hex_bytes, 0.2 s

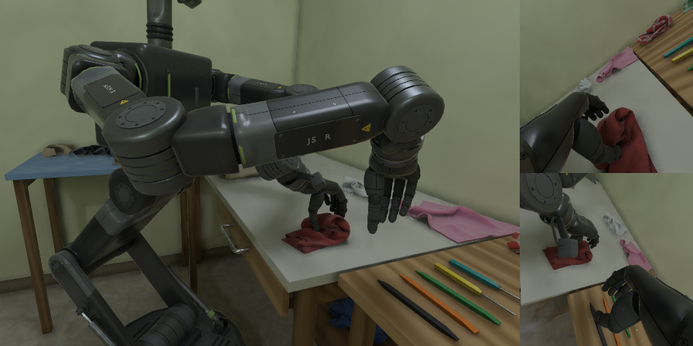R 204 201 465, 0 100 0, 44 0 90, 37, tips 15 21 124, 21 73 125, 4 73 125, -12 73 122, -28 75 109. L 179 292 664, 24 96 15, -82 28 -50, 62, tips 15 -8 124, 21 -85 126, 4 -86 125, -13 -86 122, -27 -88 109. Base. Camera 1139, 1 26 96, 100 -4 0

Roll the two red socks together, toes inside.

8008008008008008009D08008008008008008008008008008008008008008008007FE8357E16F97EF80458E800800800800800800800800800800800800800800800800800800
